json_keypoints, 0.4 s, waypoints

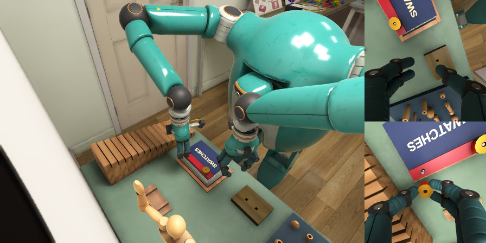R 365 -106 850, 0 0 -100, 39 92 0, 17, tips 0 -19 145, 12 15 146, -12 15 147. L 312 94 911, 0 1 -100, -88 48 1, 34, tips 0 26 146, 12 -25 147, -12 -25 146. Base. Camera 678 306 1472, -45 -58 -68, -78 62 -1
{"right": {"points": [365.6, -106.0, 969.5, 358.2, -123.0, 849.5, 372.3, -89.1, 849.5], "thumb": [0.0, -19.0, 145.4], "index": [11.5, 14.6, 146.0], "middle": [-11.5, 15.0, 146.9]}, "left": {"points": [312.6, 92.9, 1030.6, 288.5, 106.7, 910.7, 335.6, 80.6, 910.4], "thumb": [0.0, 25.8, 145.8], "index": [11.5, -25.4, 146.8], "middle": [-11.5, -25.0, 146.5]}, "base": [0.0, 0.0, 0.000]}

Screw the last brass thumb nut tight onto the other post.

{"right": {"points": [361.3, -105.4, 969.5, 356.9, -115.5, 849.5, 365.0, -95.3, 849.5], "thumb": [0.0, -9.5, 142.3], "index": [11.5, 8.6, 144.1], "middle": [-11.5, 6.5, 144.1]}, "left": {"points": [312.5, 93.2, 1030.4, 288.4, 106.9, 910.6, 335.5, 80.8, 910.2], "thumb": [0.0, 25.6, 145.9], "index": [11.5, -25.6, 146.8], "middle": [-11.5, -25.2, 147.0]}, "base": [-0.1, 0.0, 0.000]}
